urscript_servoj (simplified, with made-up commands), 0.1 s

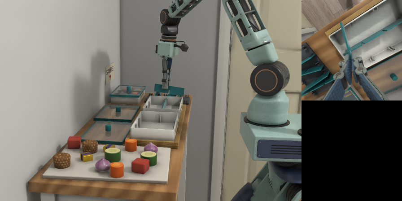R joints 26 25 -26 97 14 60 -37, 380 -359 119, 4 -1 -100, 34 94 1, 2. Torso joints 324. Base. Camera 333 1313 459, 6 -97 -24, -100 -7 1
servoj([0.4569, 0.4281, -0.4593, 1.6916, 0.2474, 1.0397, -0.6526])
rq_move(251)
set_torso([0.324])
set_base([0.000, 0.000, 0.0000])

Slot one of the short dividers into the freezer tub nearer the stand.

servoj([0.4419, 0.3967, -0.4154, 1.7311, 0.2339, 1.0185, -0.7555])
rq_move(255)
set_base([0.000, 0.000, -0.0001])
